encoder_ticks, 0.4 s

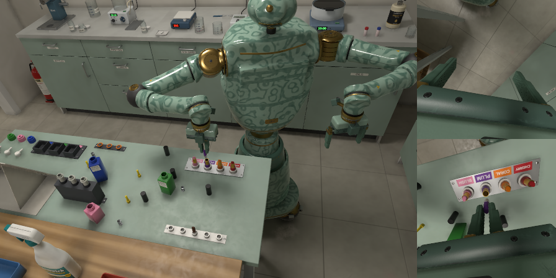R joints 47 77 -40 140 125 -121 120, 319 -318 126, 0 -1 -100, 35 94 -1, 10. L joints 97 51 -91 124 123 -108 107, 399 199 133, 0 0 -100, 0 100 0, 110. Torso joints 322. Base. Camera 1125 -323 952, -72 2 -69, 12 99 -9
2586,2926,1594,3639,3473,666,3413,10,3150,2627,1010,3458,3449,822,3271,110,322,0,0,2048

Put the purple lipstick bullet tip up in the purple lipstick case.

2552,2933,1590,3653,3431,702,3401,9,3150,2627,1010,3458,3449,822,3271,110,322,0,0,2048
